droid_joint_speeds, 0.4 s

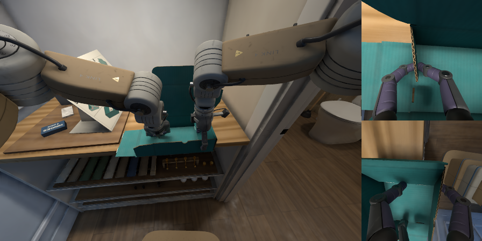R joints 126 -6 -120 78 -66 32 -13, 445 -73 47, 9 -4 -99, -99 -11 -9, 66, tips 0 -41 146, 0 41 146. L joints 118 2 -114 96 -69 -7 -75, 494 97 16, 48 4 -88, 19 -98 6, 0, tips 0 -3 142, 0 -17 142. Torso joints 357. Base. Head 1 40. Camera 120 1 415, 76 1 -65, 2 -100 0

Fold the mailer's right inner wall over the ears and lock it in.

[0.05, 0.18, 0.03, 0.50, 0.05, -0.26, -0.14, 0.52, 0.000, 0.000, 0.000, 0.000, 0.000, 0.000, 0.00, 0.00, 0.00, 0.01, 0.00, 0.00, 0.01, 1.00, 0.000, 0.000, 0.000, 0.000, 0.000, 0.000, 0.000, 0.000, 0.000, 0.000, 0.00, 0.00]
